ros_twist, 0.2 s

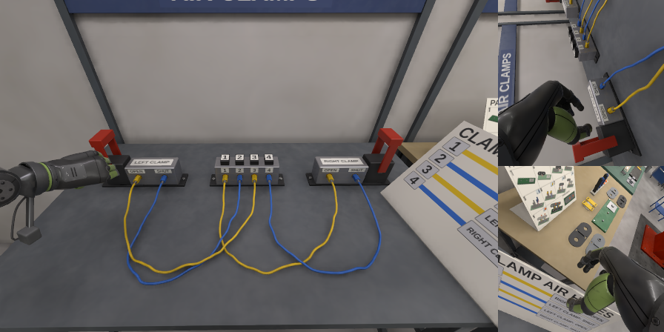R 444 -643 338, 8 22 -97, 12 -97 -21, 60, tips 15 10 125, 23 86 126, 6 84 126, -10 41 66, -22 39 60. L 549 383 165, 76 27 -60, -36 93 -3, 15, tips 15 -25 124, 15 -68 125, 7 -43 74, -10 -40 66, -21 -39 59. Base. Head 0 37. Camera 108 -1 532, 80 0 -61, 0 -100 0

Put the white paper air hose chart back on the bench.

right_twist: {linear: {x: 0.005, y: 0.001, z: -0.039}, angular: {x: 0.00, y: 0.01, z: -0.05}}
right_gripper: {position: 0.054}
right_thumb: {thumb_x: 0.000, thumb_y: 0.000, thumb_z: 0.000}
right_index: {index_x: 0.000, index_y: 0.003, index_z: -0.001}
right_middle: {middle_x: 0.000, middle_y: -0.003, middle_z: 0.000}
right_ring: {ring_x: 0.000, ring_y: 0.000, ring_z: 0.000}
right_little: {little_x: 0.000, little_y: 0.000, little_z: 0.000}
left_twist: {linear: {x: -0.118, y: 0.006, z: 0.019}, angular: {x: -0.13, y: 0.15, z: 0.63}}
left_gripper: {position: 0.016}
left_thumb: {thumb_x: 0.000, thumb_y: 0.000, thumb_z: 0.000}
left_index: {index_x: 0.000, index_y: 0.000, index_z: 0.000}
left_middle: {middle_x: 0.000, middle_y: 0.000, middle_z: 0.000}
left_ring: {ring_x: 0.000, ring_y: 0.000, ring_z: 0.000}
left_little: {little_x: 0.000, little_y: 0.000, little_z: 0.000}
cmd_vel: {linear: {x: 0.000, y: 0.000}, angular: {z: 0.00}}
head: {pan: 0.00, tilt: 0.00}
